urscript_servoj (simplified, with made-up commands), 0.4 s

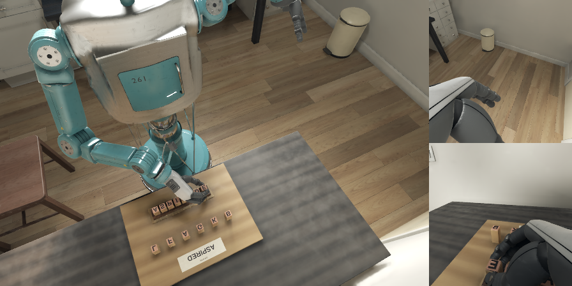R joints 26 17 -43 105 19 -52 65, 485 24 861, 3 69 -72, 100 -3 2, 15, tips 15 32 124, 24 61 125, 7 62 125. L joints 46 124 -6 143 105 -103 -172, 276 447 1194, 64 17 -75, 64 -66 40, 96, tips 15 12 123, 21 -106 124, 4 -106 125. Torso joints 309. Base. Camera 780 -60 1675, -47 21 -86, 41 91 0
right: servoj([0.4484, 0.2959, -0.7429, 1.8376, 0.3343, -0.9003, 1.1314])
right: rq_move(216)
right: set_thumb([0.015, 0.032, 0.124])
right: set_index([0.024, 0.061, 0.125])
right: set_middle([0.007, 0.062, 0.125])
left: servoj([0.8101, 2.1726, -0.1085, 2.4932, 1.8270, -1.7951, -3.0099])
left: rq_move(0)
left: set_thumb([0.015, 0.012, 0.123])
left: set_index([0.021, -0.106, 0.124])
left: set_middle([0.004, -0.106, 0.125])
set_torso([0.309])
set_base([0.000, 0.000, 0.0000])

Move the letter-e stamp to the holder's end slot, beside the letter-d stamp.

right: servoj([0.4608, 0.2988, -0.7363, 1.8053, 0.3941, -0.8923, 1.1255])
right: rq_move(255)
right: set_thumb([0.017, 0.049, 0.118])
right: set_index([0.022, 0.052, 0.122])
right: set_middle([0.006, 0.054, 0.121])
